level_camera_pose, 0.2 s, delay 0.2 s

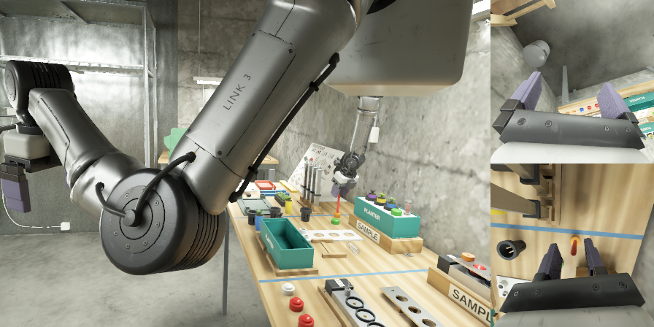R 431 351 1306, -17 91 37, 91 0 42, 40. L -324 151 495, -5 99 9, 32 -7 95, 94. Base. Camera 1345, 1 18 98, 100 -4 0
R608588577483591537591500542040 L419538374495599509532493595094 B500500500

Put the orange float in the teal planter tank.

R608592577484592537591500542000
